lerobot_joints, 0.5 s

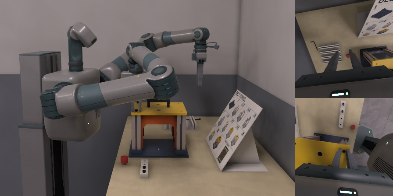R joints 101 5 -65 126 -65 103 -156, 322 31 216, 0 0 -100, -98 -21 0, 20. L joints 141 55 -127 90 117 -97 40, 564 450 278, 0 0 -100, 21 -98 0, 42. Torso joints 553. Base. Camera 720 -1487 580, -22 96 -20, 97 22 0
{"right_j1.pos": 101.3, "right_j2.pos": 5.3, "right_j3.pos": -65.2, "right_j4.pos": 126.5, "right_j5.pos": -65.1, "right_j6.pos": 103.1, "right_j7.pos": -155.7, "right_grip.pos": 16, "left_j1.pos": 141.1, "left_j2.pos": 55.2, "left_j3.pos": -127.4, "left_j4.pos": 90.5, "left_j5.pos": 116.6, "left_j6.pos": -97.0, "left_j7.pos": 39.8, "left_grip.pos": 33, "t1.pos": 553.2, "forward.pos": 0.0, "left.pos": 0.0, "turn_left.pos": 0.0}

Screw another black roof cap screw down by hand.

{"right_j1.pos": 109.6, "right_j2.pos": 8.6, "right_j3.pos": -73.3, "right_j4.pos": 126.5, "right_j5.pos": -62.8, "right_j6.pos": 93.3, "right_j7.pos": -106.3, "right_grip.pos": 0, "left_j1.pos": 141.1, "left_j2.pos": 55.2, "left_j3.pos": -127.4, "left_j4.pos": 90.5, "left_j5.pos": 116.6, "left_j6.pos": -97.0, "left_j7.pos": 39.8, "left_grip.pos": 33, "t1.pos": 553.6, "forward.pos": 0.0, "left.pos": 0.0, "turn_left.pos": 0.0}
